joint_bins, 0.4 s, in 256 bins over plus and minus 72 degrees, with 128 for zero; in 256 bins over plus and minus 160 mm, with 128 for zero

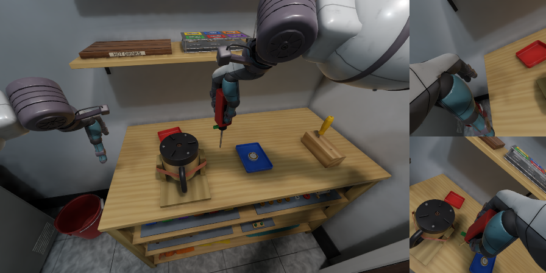R joints 126 58 -84 134 74 -81 66, 576 -137 362, -2 2 -100, 98 20 -2, 35, tips 21 34 153, 29 90 154, 5 91 154. L joints 111 65 -87 127 53 -83 79, 652 269 230, 0 0 -100, -96 -26 0, 119, tips 22 14 152, 30 -130 154, 6 -130 154. Torso joints 471. Base. Head -10 42. Camera 203 -15 618, 73 -13 -67, -17 -99 0

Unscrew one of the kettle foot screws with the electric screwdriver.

131 105 128 123 128 123 143 44 128 128 128 128 128 128 128 128 128 128 128 128 128 128 128 128 255 128 128 128 128 128 128 128 128 128 128 128 128 128 128 128
